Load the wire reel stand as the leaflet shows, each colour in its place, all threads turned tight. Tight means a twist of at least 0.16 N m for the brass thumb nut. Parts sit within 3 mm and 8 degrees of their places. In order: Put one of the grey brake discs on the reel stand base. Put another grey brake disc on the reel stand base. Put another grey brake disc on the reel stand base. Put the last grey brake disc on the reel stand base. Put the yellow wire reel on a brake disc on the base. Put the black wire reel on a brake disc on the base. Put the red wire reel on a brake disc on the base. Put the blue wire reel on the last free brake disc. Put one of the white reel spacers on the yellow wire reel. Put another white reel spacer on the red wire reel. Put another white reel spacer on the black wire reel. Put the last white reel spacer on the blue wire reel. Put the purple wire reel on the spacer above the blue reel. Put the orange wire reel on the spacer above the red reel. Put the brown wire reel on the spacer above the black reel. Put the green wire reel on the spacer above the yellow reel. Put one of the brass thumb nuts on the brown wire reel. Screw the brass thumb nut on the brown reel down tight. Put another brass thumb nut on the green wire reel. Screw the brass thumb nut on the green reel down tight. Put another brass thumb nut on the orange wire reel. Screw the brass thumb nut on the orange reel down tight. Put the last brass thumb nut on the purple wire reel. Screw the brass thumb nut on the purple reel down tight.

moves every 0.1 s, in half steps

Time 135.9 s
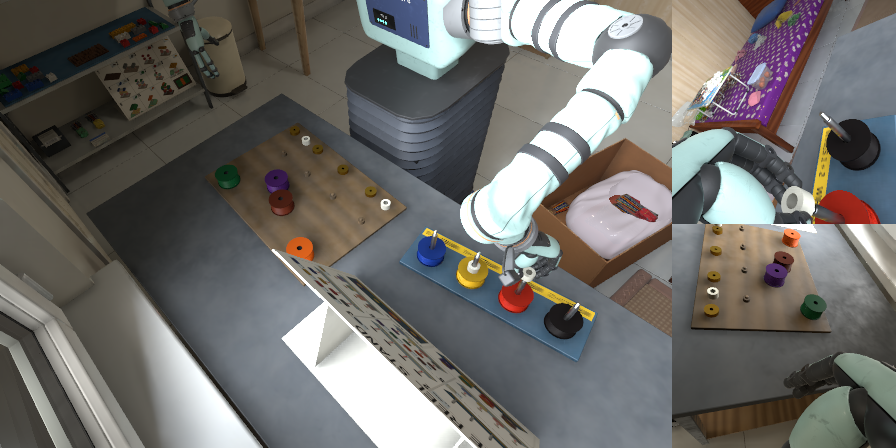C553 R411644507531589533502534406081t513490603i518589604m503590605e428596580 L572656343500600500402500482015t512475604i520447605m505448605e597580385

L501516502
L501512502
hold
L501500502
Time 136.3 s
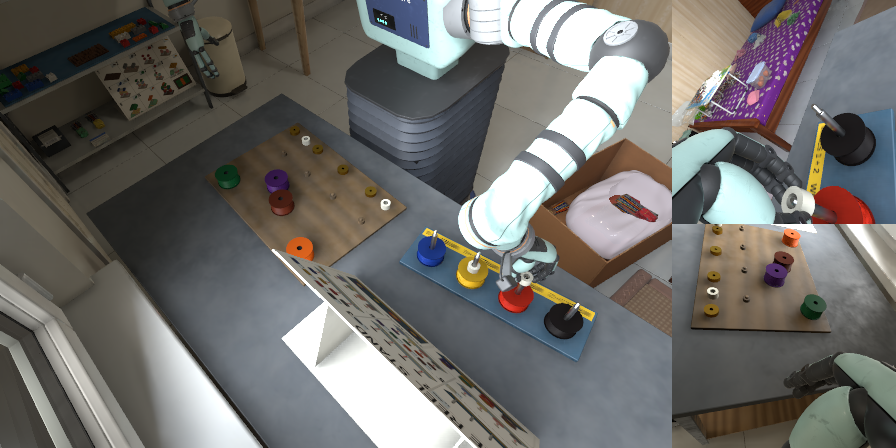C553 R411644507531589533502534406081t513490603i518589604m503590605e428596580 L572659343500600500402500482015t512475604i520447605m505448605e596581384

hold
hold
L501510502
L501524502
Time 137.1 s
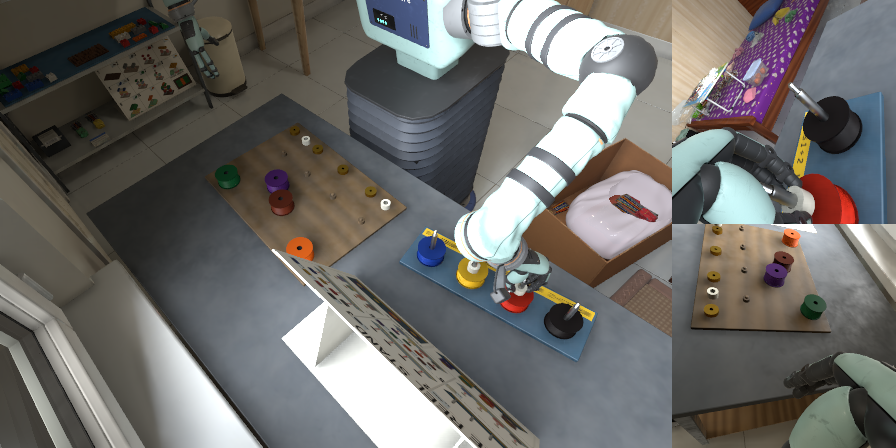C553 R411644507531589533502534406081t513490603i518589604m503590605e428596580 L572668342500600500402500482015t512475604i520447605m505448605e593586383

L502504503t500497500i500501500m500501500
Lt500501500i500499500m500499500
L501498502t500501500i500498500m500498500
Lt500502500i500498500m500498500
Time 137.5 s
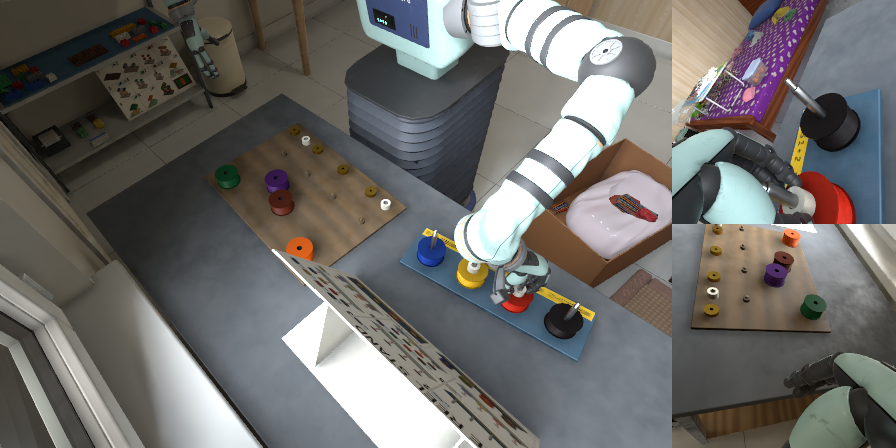C553 R411644507531589533502534406081t513490603i518589604m503590605e428596580 L572669343500600500402500482018t512476604i520446605m505447605e593586382

Lt500502500i500497500m500497500
Lt500506500i500495500m500493500
Li500494500m500493500
hold
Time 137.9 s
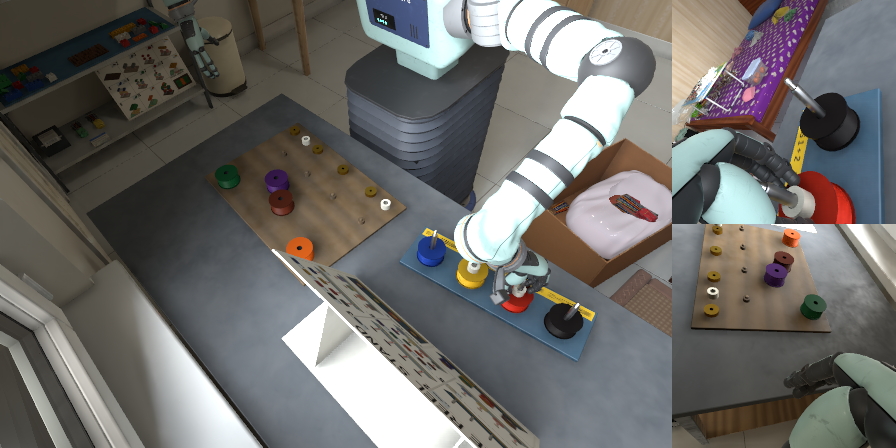C553 R411644507531589533502534406081t513490603i518589604m503590605e428596580 L572670343500600500402500482028t512481604i520441605m505440605e593586382

hold
hold
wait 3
L500474507500504500500
L498456517500508500500
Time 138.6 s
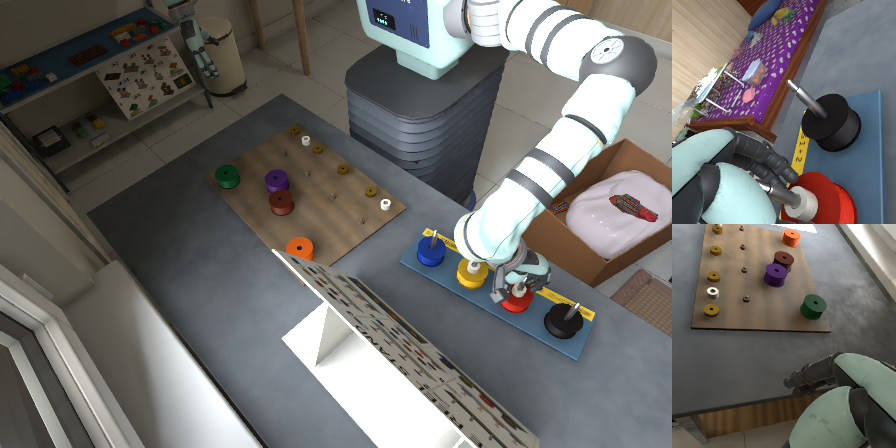C553 R411644506531589533502534406081t513490603i518589604m503590605e428596580 L572667343500600500401500484031t512482604i520438605m505438605e594585383

L494464549500510500500
L486482582500512500500
L478496594500512500500t500501500
L469504595503512500500
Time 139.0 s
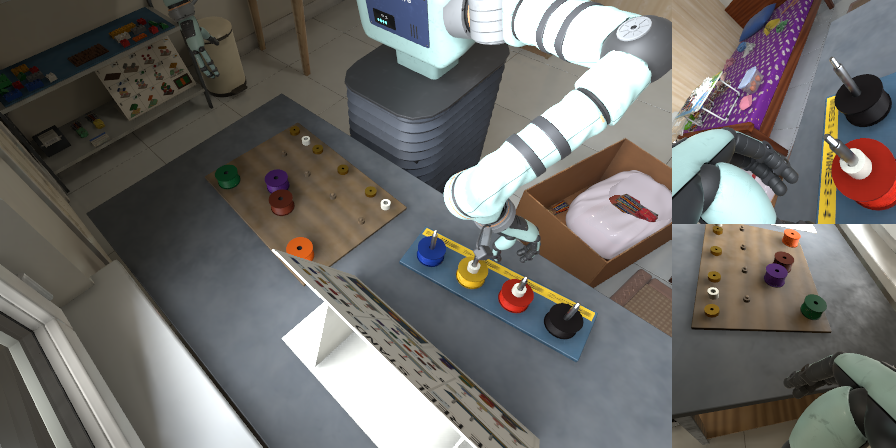C553 R411644507531589533502534406081t513490603i518589604m503590605e428596580 L569663358500600499400500492032t512483604i520438605m505438605e601581386

L459506593503512500500
L451506589502512499500
L441506581502512499500
L432506576503512500500
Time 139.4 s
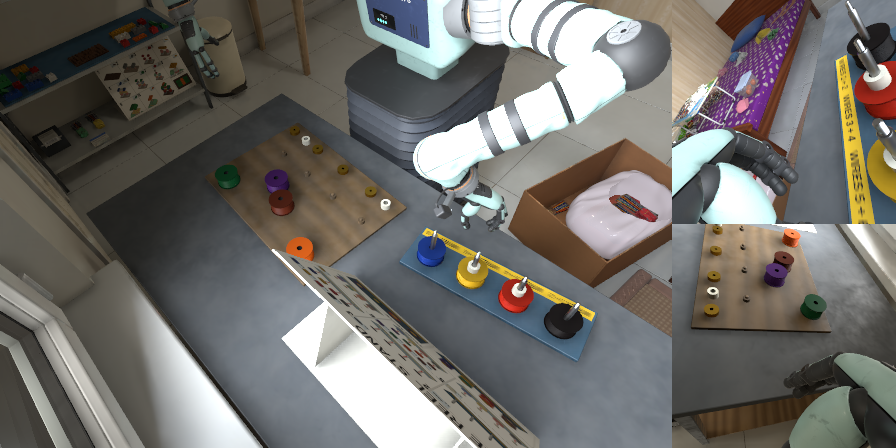C553 R411644507531589533502534406081t513490603i518589604m503590605e428597580 L558665377500600499400500502032t512483604i520438605m505438605e595582384

L424504569501512502500
L419504562501512502500
L416506558503512500500
L413506554503512500500
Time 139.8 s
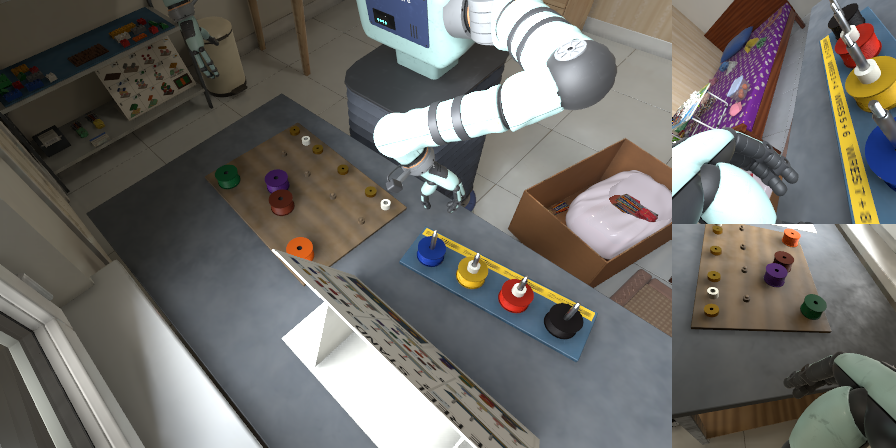C553 R411644507531589533502534406081t513490603i518589604m503590605e428596580 L540666391500600499401500512032t512483604i520438605m505438605e576586380

L413504550501512502500
L414504549501512502500
L425510543501512502500
L443514535501512502500
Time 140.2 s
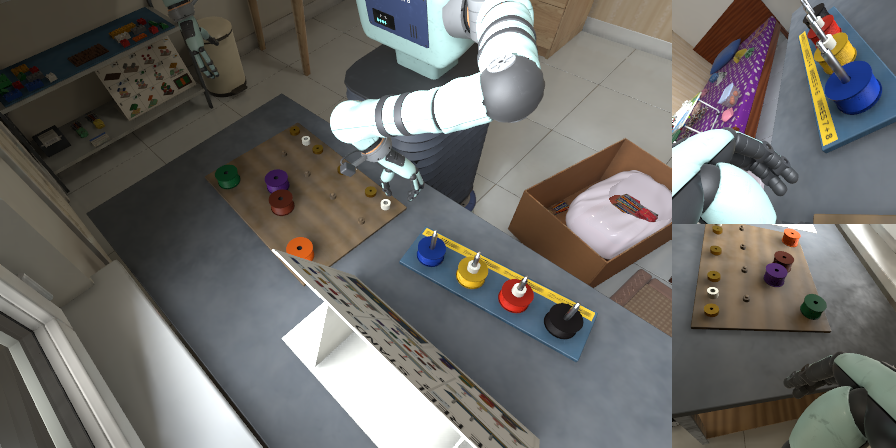C553 R411644507531589533502534406081t513490603i518589604m503590605e428596580 L522668402501600500402501521032t512483604i520438605m505438605e555590381

L467516522501510502500
L486518511501508502500
L495510504
hold
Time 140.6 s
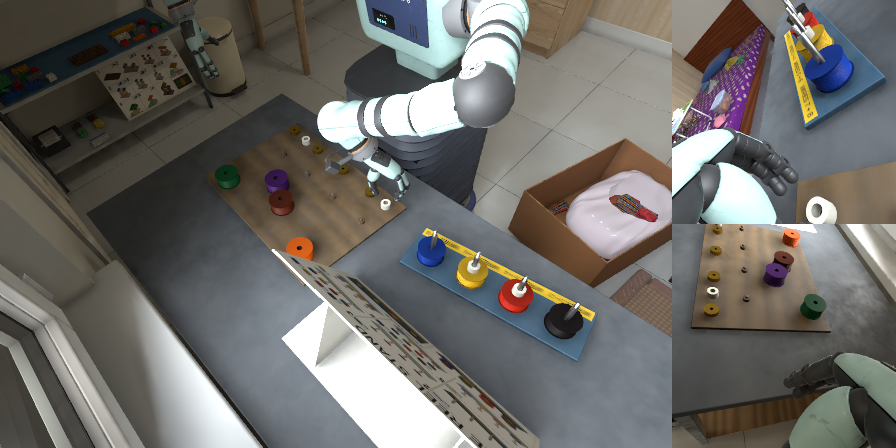C553 R411644507531589533502534406081t513490603i518589604m503590605e428596580 L517672405500600500404500527032t512483604i520438605m505438605e549593382

hold
L503498500
hold
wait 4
L503514498
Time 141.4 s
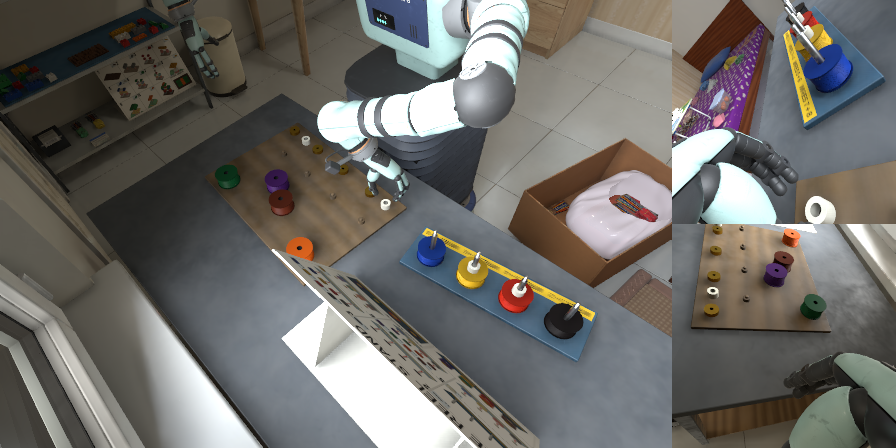C553 R411644507531589533502534406081t513490603i518589604m503590605e428596580 L516672405500600500404500527032t512483604i520438605m505438605e549593382

L503530498
L503528500
L503520500
L503514500
